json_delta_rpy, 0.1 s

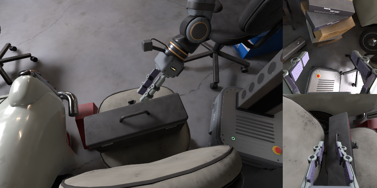R 269 -596 785, 62 -45 -65, -78 -48 -41, 32. L 340 240 821, 64 -19 -74, 18 -90 39, 106. Camera 495 -504 1222, -44 -20 -87, -30 95 -7

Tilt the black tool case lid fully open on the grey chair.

{"right": {"position": {"x": -0.3, "y": -0.1, "z": -4.5}}, "left": {"position": {"x": 0.3, "y": 0.1, "z": -4.2}}}
